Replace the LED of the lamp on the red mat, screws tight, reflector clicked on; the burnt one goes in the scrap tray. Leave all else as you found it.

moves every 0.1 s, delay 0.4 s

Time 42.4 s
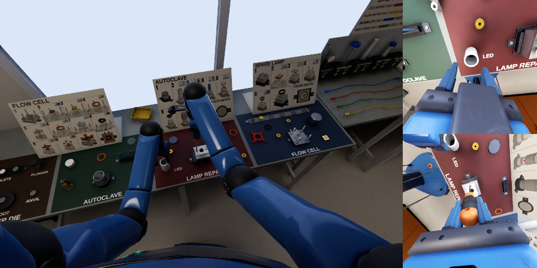C555 R495668373500600500480500598033e528626303 L454700358500600500599500488056e449647279

R500502500499441500500
R500502499499441501500
R500502499500441501500
R499502499500441501500
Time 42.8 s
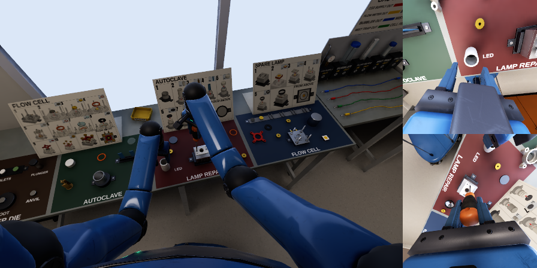C555 R495668373500600500411500546032e528626303 L454700359500600500599500488056e449647279

R499502499499441500500
R499502499499441500500
R500502499499441501500
R500502499499441501500
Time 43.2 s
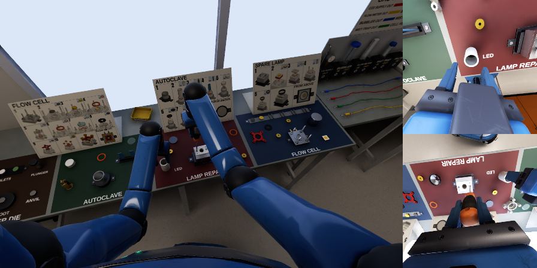C555 R495668373500600500409500459032e528627302 L454700358500600500599500488056e449647279

R500502499499440501500
R500502498499440500500
R500502498500441500500
R500502499499441501500
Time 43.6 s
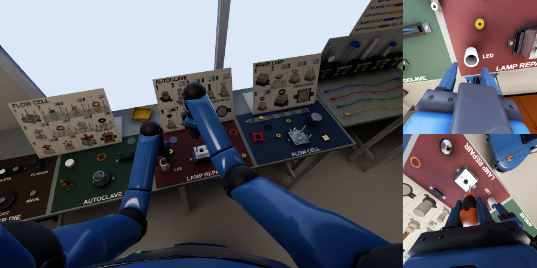C555 R495668373500600500475500403032e528626302 L454700358500600500599500488056e449647279

R500502499499441500500
R500502499499441500500
R500502499499441500500
R500502499499444501500
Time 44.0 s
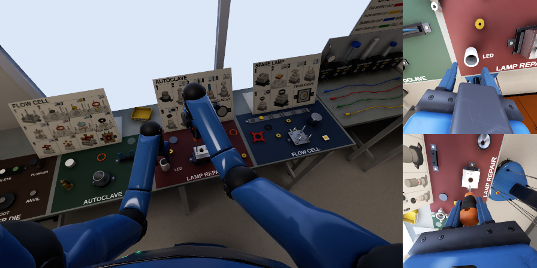C555 R495668373500600501560500420032e528627302 L454700358500600500599500488056e449647279

R501502499499462501500
R500502499499481500500
R500502499499492500500
hold
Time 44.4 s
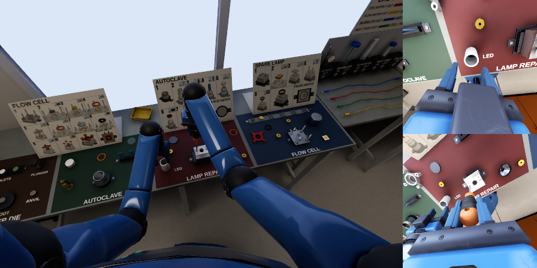C555 R495668373501600500600499497032e528626302 L454700358500600500599500488056e449647279

hold
R500497499500505500500
R500493499500513500500
R500494499499532500500
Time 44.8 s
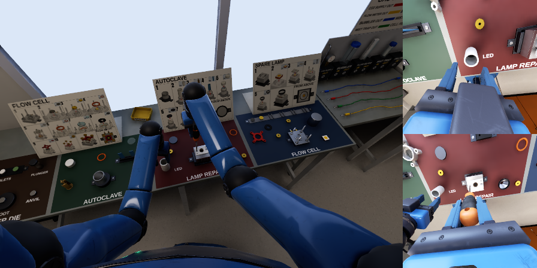C555 R495668373500600500597500525032e528626302 L454700358500600500599500488056e449647279

R500497500500550500500
R500499500500557500500
R500499500500558500500
R500499500500558499500
